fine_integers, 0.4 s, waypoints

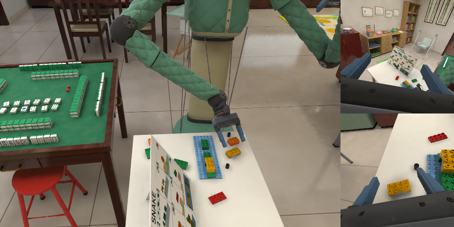R 765 69 69, 73 37 -57, 45 -89 0, 84. L 658 346 602, 78 -61 -15, -63 -77 -11, 110. Camera 1581 -134 852, -78 -7 -62, -9 100 0
76488,6945,6950,-25357,-6008,-13262,8361,65814,34621,60233,19858,-8150,17685,11000

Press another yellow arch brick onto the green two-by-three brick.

75327,8209,5199,-25005,-6458,-13244,8361,65824,34582,60223,19857,-8164,17696,11000
